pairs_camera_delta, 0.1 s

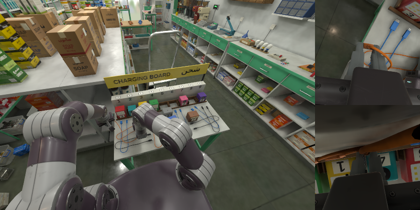R -168 126 894, -28 -27 92, -95 24 -21, 11. L -339 128 731, -19 43 88, 84 -40 37, 16. Base. Camera 768, 0 -67 -74

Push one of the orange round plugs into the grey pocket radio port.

R: position x=+1 y=+0 z=-5 rotation rx=+0.0 ry=+0.1 rz=+0.0 grip=-10 | L: position x=+0 y=+0 z=+0 grip=-16 | base forward=+0 left=+0 turn_left=+0.0
